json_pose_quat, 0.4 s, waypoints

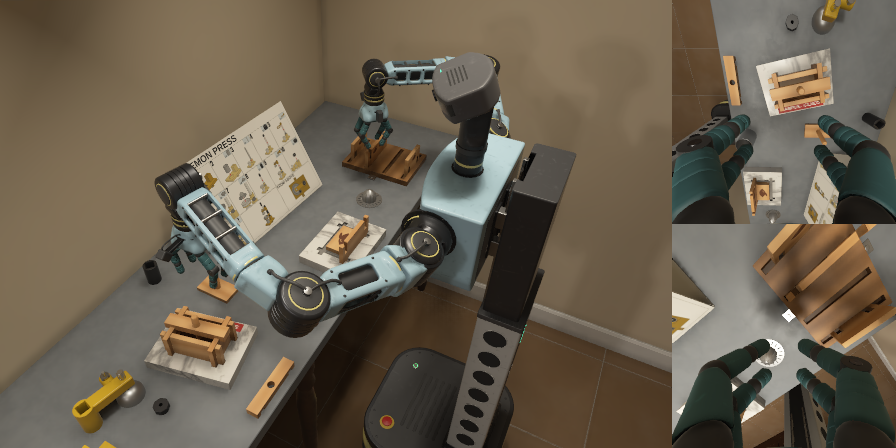R 433 -331 166, -1 1 -100, -66 -75 0, 28, tips 19 -22 131, 19 22 131, -19 22 131, -19 -22 131. L 462 430 283, 0 0 -100, 100 -1 0, 70, tips 19 43 131, 19 -43 131, -19 -43 131, -19 43 131. Base. Camera -170 977 1113, 37 -65 -67, -88 -48 -1
{"right": {"position": [0.433, -0.331, 0.166], "rotation": [0.003, -0.936, 0.351, 0.005], "gripper": 0.028, "thumb": [0.019, -0.022, 0.131], "index": [0.019, 0.022, 0.131], "middle": [-0.019, 0.022, 0.131], "ring": [-0.019, -0.022, 0.131]}, "left": {"position": [0.462, 0.430, 0.283], "rotation": [0.001, 0.711, 0.703, -0.002], "gripper": 0.070, "thumb": [0.019, 0.043, 0.131], "index": [0.019, -0.043, 0.131], "middle": [-0.019, -0.043, 0.131], "ring": [-0.019, 0.043, 0.131]}, "base": [0.000, 0.000, 0.000]}

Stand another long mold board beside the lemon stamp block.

{"right": {"position": [0.461, -0.428, 0.164], "rotation": [0.001, -0.788, 0.616, 0.001], "gripper": 0.029, "ring": [-0.019, -0.022, 0.132]}, "left": {"position": [0.462, 0.432, 0.282], "rotation": [0.000, 0.714, 0.700, 0.002]}, "base": [0.000, 0.000, 0.001]}
